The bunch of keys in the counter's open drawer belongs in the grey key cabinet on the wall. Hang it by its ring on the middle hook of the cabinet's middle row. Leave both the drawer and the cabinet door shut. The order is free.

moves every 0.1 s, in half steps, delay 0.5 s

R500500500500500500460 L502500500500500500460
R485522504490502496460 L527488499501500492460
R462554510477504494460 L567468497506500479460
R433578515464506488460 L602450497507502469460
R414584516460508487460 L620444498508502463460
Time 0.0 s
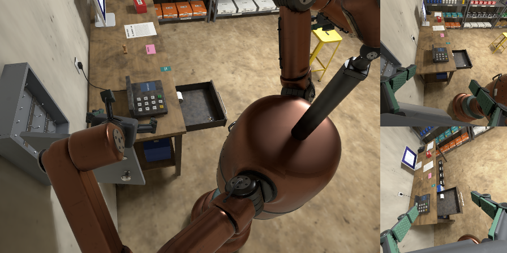C557 R635653493455568558589531533138e583583427 L458640348496568573599514491138e477658241

R402576514458512483460 L624448489505500462460
R393568508461514481460 L623452470502496464460
R392566504463518479460 L614460441496492467460
R392570502467522480460 L596466415491488470460
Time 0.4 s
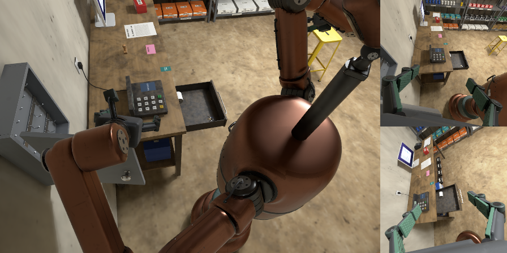C557 R627662494459577549591532526112e576588431 L470635348504565575600503492113e478656241

R398582501471528483460 L573478405491490468460
R408592502474532483460 L552492412498498465460
R420606504474534485460 L528516432505506458460
R430614506476536488467e437620487 L510540451510510455468
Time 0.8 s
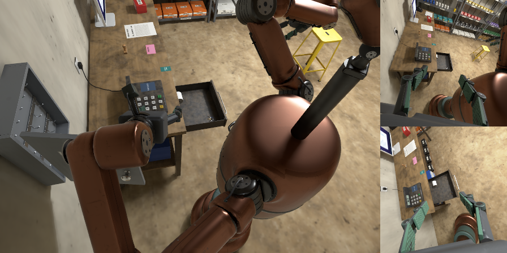C557 R612672496471590534596526513080e552605432 L488628344514563576599485494081e482653237

R442620506477536492500 L501562472512512455500
R454622506477536494500 L498578486512512455500
R466626510478536496500 L496592497514512456500
R469628515478536496500 L493604505512510455500
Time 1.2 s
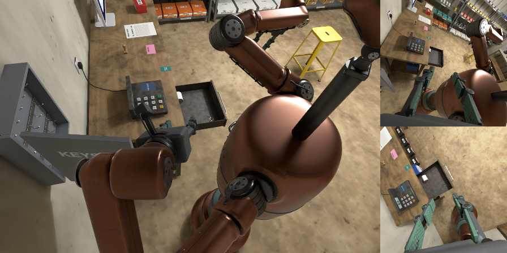C557 R594690497488597520598514489040e534628428 L498626328526559576593463497041e482661235

R473630518478536498500 L492612509512508455500
R474628520478536500500e501574541 L492618509512506455500
R478628521479536503500 L497622508512504455500
R481626525481534505500 L499624506512500455500
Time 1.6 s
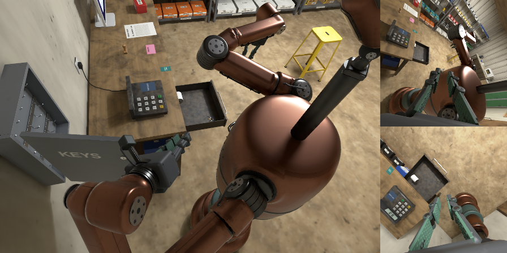C557 R586711498496600508594507466020e527647428 L498640325545543578579441487022e477688240

R481626529481532507500 L506626501509498457500
R478626533482530509500 L511628496507496457500
R476626534484528511500 L520624487507492457500e657622509
R474624534486528512500 L530618477507490457500
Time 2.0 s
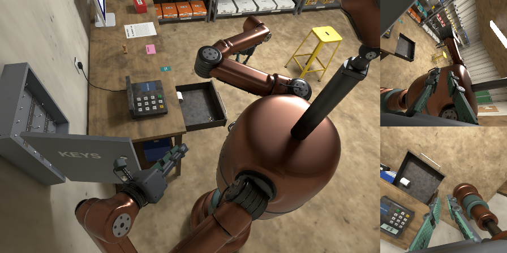C557 R581731501497600496586500449020e526661435 L496657327555525579563425480022e486718244

R472622536489524514500 L541608462507488457500
R466622535491522517500 L554598448507488457500
R460620534493518519500 L564586436509490457500
R454618533495518519500 L570574425511492457500
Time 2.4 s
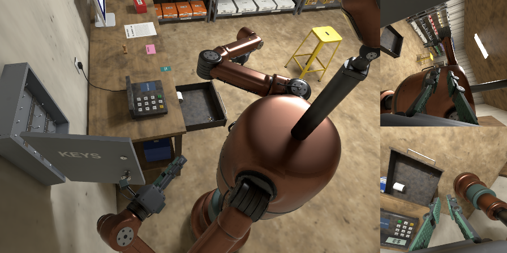C557 R577756506491598484574496433020e530674445 L498682326557502582538411476022e509743245

R461592526497512516500 L573570419513494458500
R475554516500508510500 L569568417515496458500
L554556434514498468500
L529532460
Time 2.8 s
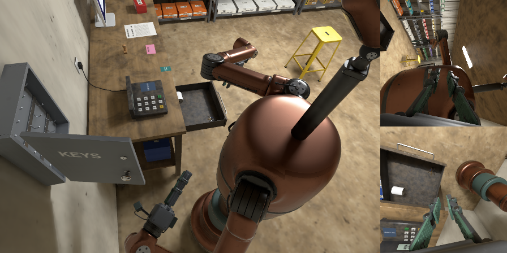C557 R572774511481596479566496425020e536685454 L506697318550485586519406473022e543756246

L511512484
L498502498
L498500502500502500500
L500498500500502500500
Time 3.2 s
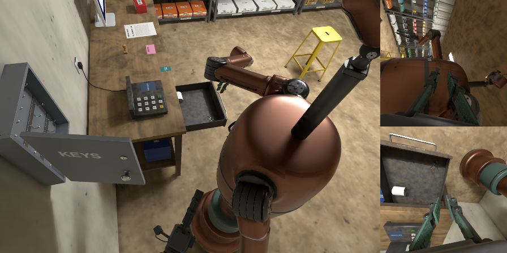C557 R567787514473594478561499421020e540691458 L517708305540467586496406465022e575755248

R502502500 L502502500
R502508500e502506502 L500508500e498508500
R500518500e500516502 L498518500e501514496
R500528500e500530500 L498528500e501524492
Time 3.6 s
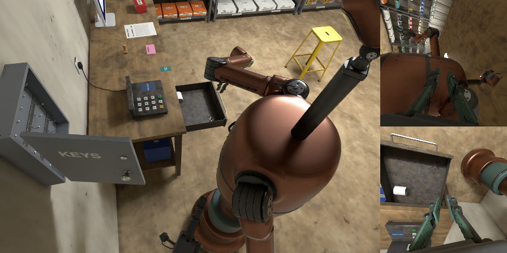C557 R566786514473594479561500421020e540691458 L519710303539464585494407464022e578754249

R500538500e498542498 L500538500e502532490
R500546500e500552498 L502546500e502540490
R500556500e500558500 L500556500e503546492
R500564500e502564500 L500564500e503548492
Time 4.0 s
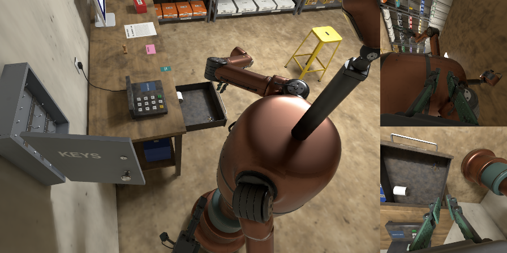C557 R567788514473594479561500421020e540692458 L519711303540464585494407464022e577755249

R500564500e500562500 L500564500e503548494
R500558500e500560500 L500558500e503548494
R500552500e498554500 L500552500e501548494
R500550500e498554500 L500552500e501548494
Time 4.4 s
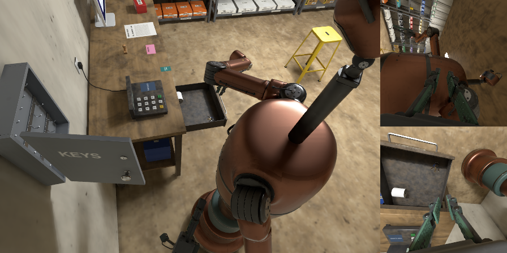C557 R567795514473594479561500421020e540700458 L519719303540464584494407464022e578762247

R500552500e498556500 L500552500e501548494
R500550500e498554500 L500550500e501548496
R502550500e498554500 L500548500e501548496
R502552500e498554500 L500550500e501548496
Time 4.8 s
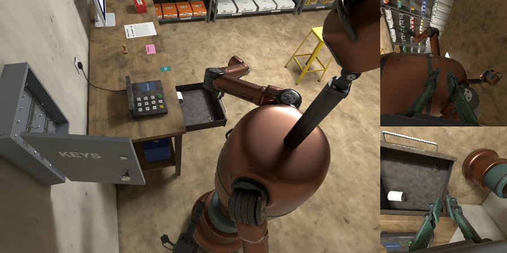C557 R567807514473594479561500421020e540710458 L519730303540464584494407464022e578770246

R500552500e498554500 L500552500e501548496
R500554500e498556500 L500554500e503548496
R500552500e496554501 L500552500e501548496
R500554500e496556501 L500554500e501548496
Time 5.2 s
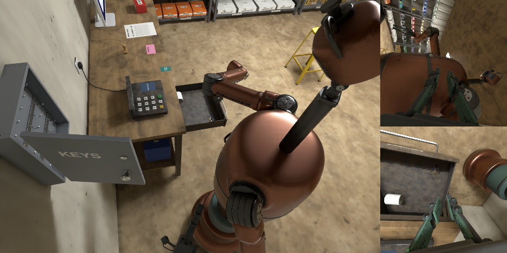C557 R567816514473594479561500421020e540720458 L519739303540464585494407464022e578778246

R500552500e496556501 L500552500e501548496
R500550500e496556501 L500550500e500548498
R500552500e496556501 L500552500e500548498
R500554500e496556501 L500554500e500548498
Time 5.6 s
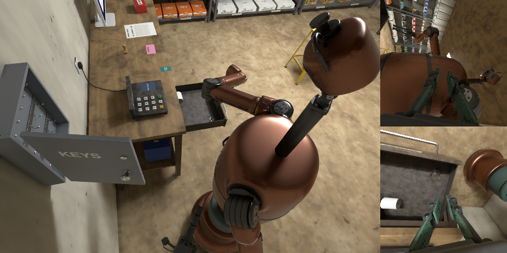C557 R567825514473594479561500421020e539729458 L519748303540464585494407464022e578786245

R500552498e494556501 L500552500e501546496
R500550500e494556501 L500550500e501546496
R500550500e494556501 L500550500e501546496
R500554500e493558503 L500552498e502546498
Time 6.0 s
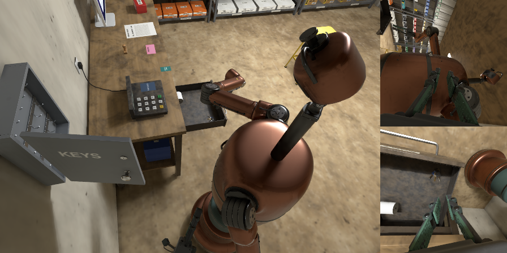C557 R567834515473594479561500421020e539739458 L519757303540464585494407464022e578795245

R500554500e493558503 L500554500e502546498
R500554500e493558503 L500552500e502546498
R502552500e493558503 L502552500e502546498
R502552498e491558503 L500552500e502546498
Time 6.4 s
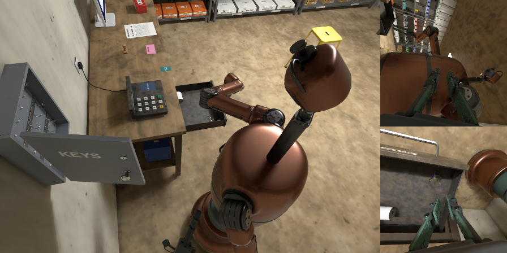C557 R567842514473594479561500421020e538748459 L518765303540464585494407464022e578803244

R500550500e491558503 L500552500e502544498
R500546500e491554503 L500548500e501542496
R500538500e489550504 L502540498e501540494
R500530500e489540502 L502530498e501532494
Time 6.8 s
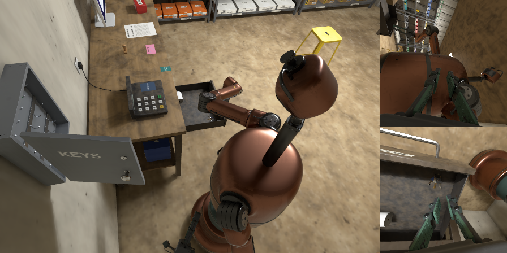C557 R567852514473594479561500421020e537758459 L519775303540464585494407464022e579811244

R500518500e494526501 L500518498e501520496
L500508500e500508498
hold
hold
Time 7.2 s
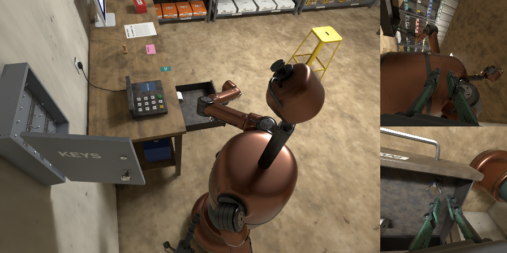C557 R567859514473594479561500421020e535768459 L519783303540464585494407464022e579818243

hold
R485526493
R470550487500502500500
R462564483
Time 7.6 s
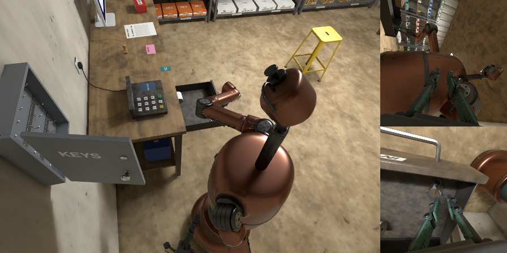C557 R567861514473594479561500421020e534771460 L519785303540464585494407464022e579820243

R466558486e495540471
R477546490e500544474
R487538492e504546476
R492528497e504532487
R496524497
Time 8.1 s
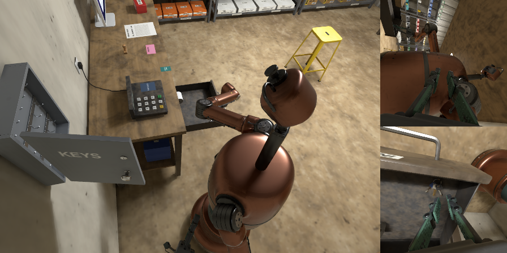C557 R564866513473594479561500421020e534774457 L519785303540464585494407464022e579820243

R498516500
hold
hold
hold
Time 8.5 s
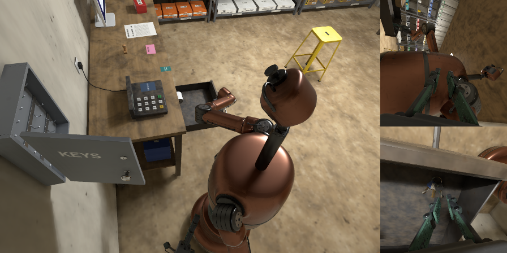C557 R560874511473594479561500420020e534781454 L519785303540464585494407464022e579820243

R500500500500500500480
hold
hold
hold
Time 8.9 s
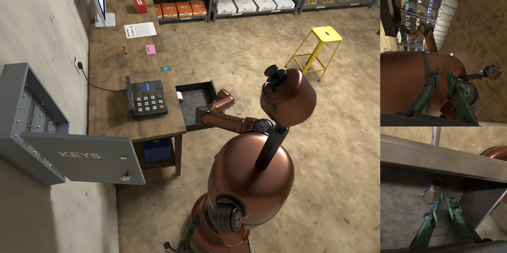C557 R559877511473594479561500420020e534782454 L519785303540464585494407464022e579820243

hold
hold
hold
hold
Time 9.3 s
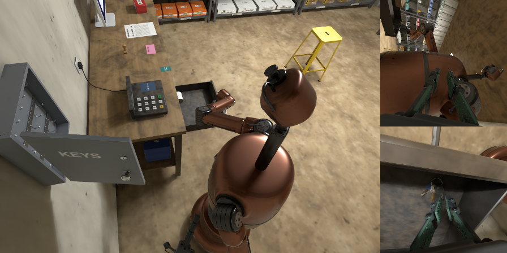C557 R559877511473594479561500420009e534782454 L519785303540464585494407464022e579820243

R502498500
R502490500
R500480500
R500466500
R500456498
R500442498
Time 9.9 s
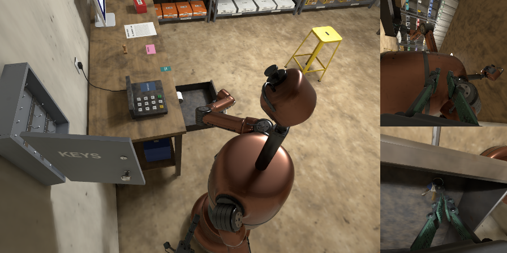C557 R559877511473594479561500420008e534782454 L519785303540464585494407464022e579820243

R500428500
R500414500
R500408500
R500432500
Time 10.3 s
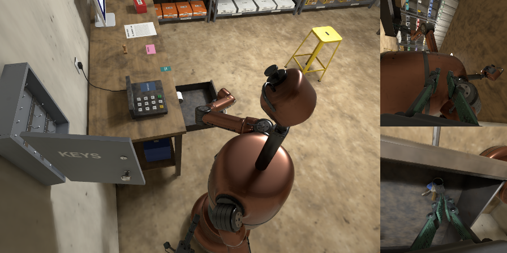C557 R560872511473594479560500420008e533780453 L519785303540464585494407464022e579820243

hold
hold
hold
hold
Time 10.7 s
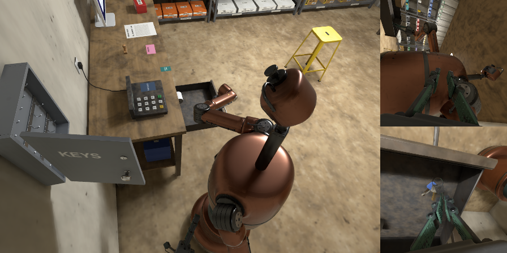C557 R560857511473594480560500420008e530772453 L519785303540464584494407464022e579820243

R501460496505502493500 L495492532489508494500
R501422494510502488500 L485478562478516488500
R498390486513498484500 L468444568470524485500
R498388475509492483500 L455414549471526483500
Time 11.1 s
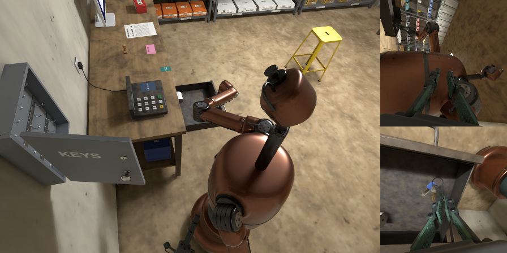C557 R559854511473594479561500420008e529770453 L519785303540464585494407464022e579820243

R503398462504488487500 L450394544472526483500
R508412453500486488500 L456392555475526479500
R516428442495482491500e480450462 L468412580478528476500
R519440436491478492500e485432471 L480438602481528470500
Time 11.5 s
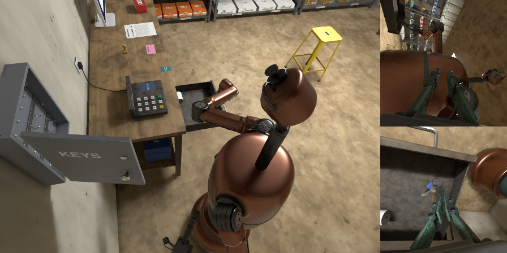C557 R560844510478596484560501420008e525765448 L517782311545470584486405474022e571820238

R525448435489474496500e489430482 L493470621483528469500
R531452436488470500500 L504494631483526467500
R537456439485466504500e501448504 L514516632482524464500
R540458444484462509500e509426518 L518530631482522464500
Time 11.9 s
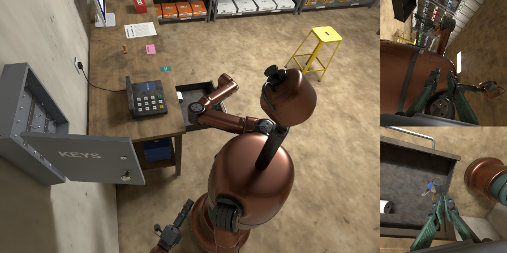C557 R561828503486598485566498425008e520757438 L509764320556478580473404492022e542812228

R541464448483460513500e517422531 L523542628482520464500
R541470452485460518500e522434538 L525550624482520464500
R536476456486460522500e520458538 L528558621480518464500
R530480458486460524500e520468538 L526564618480518464500
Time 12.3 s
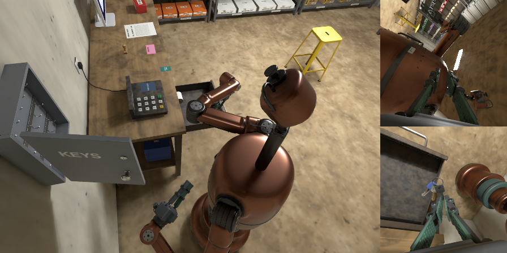C557 R566818491490597476579493439008e519746436 L509762344566473571453412510022e519812233

R521486459487462526500e519468534 L529572613480520464500
R515490460489462527500e516474527 L530576611480520464500
R503496458491462527500e515472519 L530582607478520462500
R491500456493462527500e509480508 L531584603478518462500
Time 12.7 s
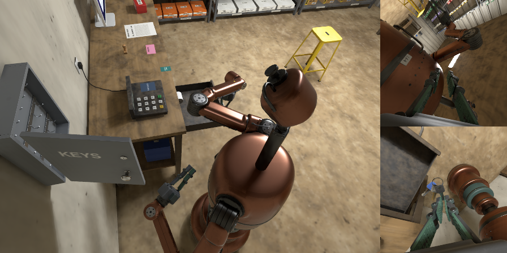C557 R573813483486593465591498459008e521735441 L513771365568465565438426525022e508819247

R477504455493462527500 L532588599478518462500
R465510453495462528500 L532592597480518464500
R453512453496462526500 L530596595480518464500
R446514450496462522500 L531598593479518466500e530530582
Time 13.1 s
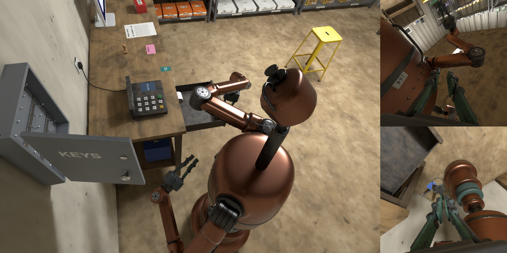C557 R575812477481588457597510478008e524730446 L517782382567458561429442539022e505827262

R440514447497462518500 L531598589479516466500
R437512444498460514500 L529596588479514470500
R443508441496458510500 L529596592480512472500
R451502443497458506500 L526590598480510476500
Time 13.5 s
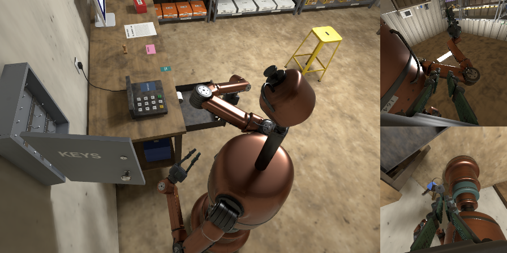C557 R570813469478584450597525500008e524727444 L522797398564450559423464553022e508836277

R468496460497470504500 L522578607483506481500
R485498479498484502500 L521568615482504485500
L517554623
R502500500 L516546620489500496500
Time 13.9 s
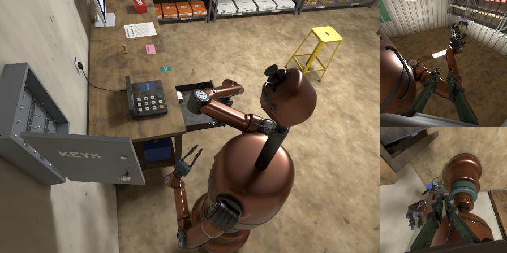C557 R560816459484581443592534522008e520727432 L527814414559444559423486563022e513840292

L510528585
L505514543
hold
hold
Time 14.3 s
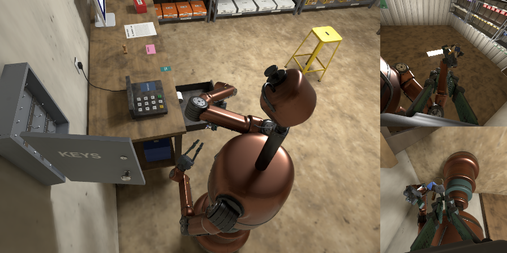C557 R556816454491580441587535534008e518726424 L531828436555443561425500566022e516841311

hold
R500500500 L517482521
L531464542
L540454552500502500500
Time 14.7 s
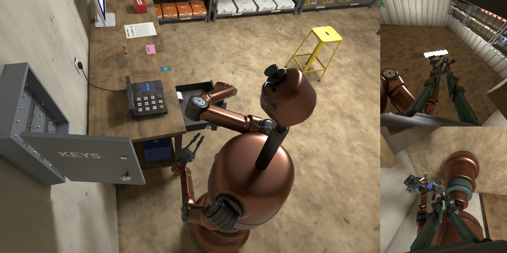C557 R556815454491580441587535534008e518726424 L532830444554444563425501566022e517839322

L535462545
L525472531
L521480520
L512488512
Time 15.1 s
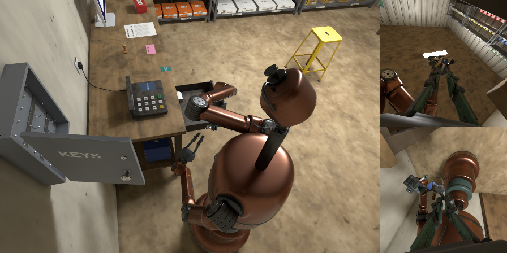C557 R556816454491580441587535534008e518726424 L535827448554445563425501566022e518839323

hold
hold
hold
L500498498500500500478
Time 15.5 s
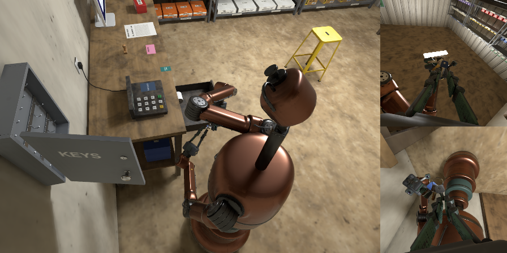C557 R556816454491580441587535533008e518726424 L539822453555445563425502567022e519838328

hold
hold
hold
hold
hold
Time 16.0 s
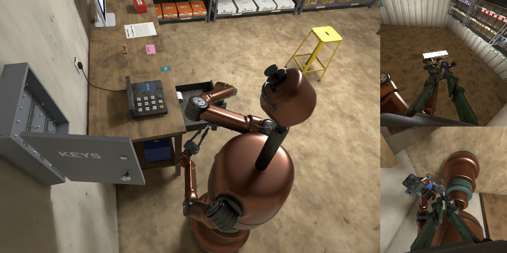C557 R556816454491580441587535533008e518726424 L539822454555445563425502566022e519838328

hold
hold
R502500498500500500510
R502500498500500500508
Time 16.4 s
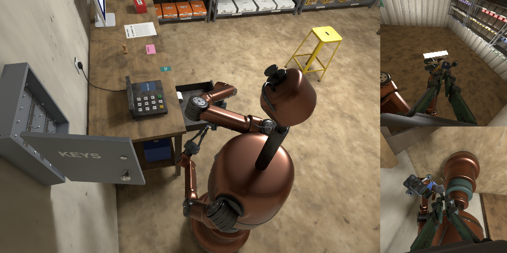C557 R555816454490580441587535533008e518726424 L540822454555445563425501567008e519838328

hold
L500500500
hold
hold
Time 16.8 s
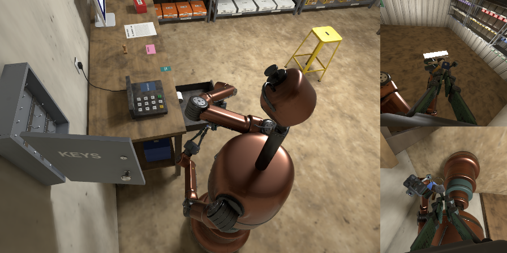C557 R556816454490580441588535533010e518726425 L540822454555445563425502567008e519838328

R502494502
R505484505
R508468510
R514454515
R520438524504500501500
R528424537510500500500
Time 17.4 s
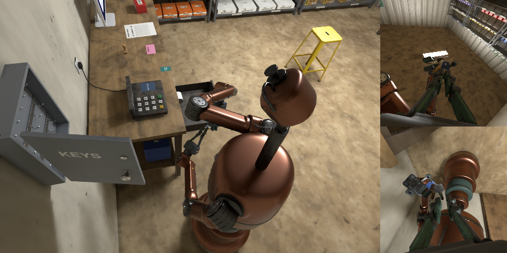C557 R556816454490580441588535533016e518726425 L539822454555445563425502566008e519838328

R534432551518502501500 L485482491502500498500
R536462563530502501500 L459450477505502495500
R534498573538504501500 L430422461510506490500
R529524578544502502500 L411410452517508485500
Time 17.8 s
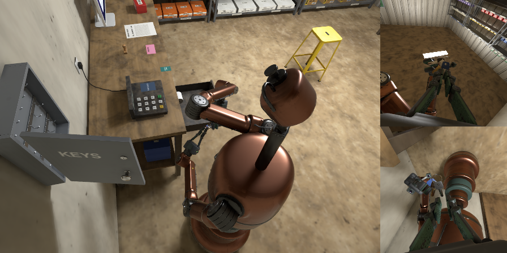C557 R557810456490580441588535533016e519722426 L540822454555445563425502566008e519838328

R520540583547502500500 L404410447524512480500
R516552586547502500500e487538496 L402410446526512476500
R507562590547500498500e483554493 L402412444529512475500
R502570592547500496500e481564491 L400414442529512475500e486490512
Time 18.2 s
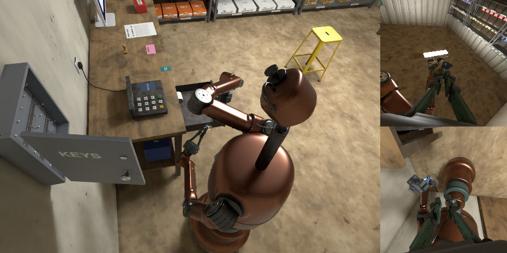C557 R563800465489587452588532536016e522716427 L536817452554443562426502567008e516838326

R498578593549498496500 L402414443529514475500e484486522
R500586591549496496500 L402414443529514473500e482484523
R509588589549492498500 L402412443529514473500e479480527
R522590583547488498500 L403414441531514473500
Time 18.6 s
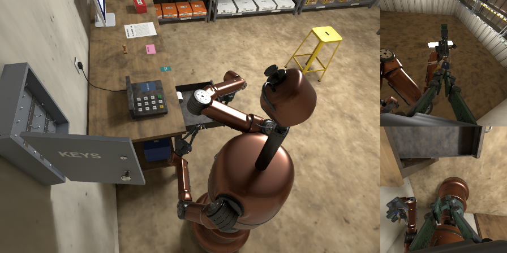C557 R567808481487597479588521543016e520721428 L517800442550429549431501572008e509836326

R542584574545484500500 L403414441531514473500
R562576565542480501500 L403416441531516471500
R581562563540474503500 L402416443532516469500
R595546563538470503500e539618580 L402414443534516469500
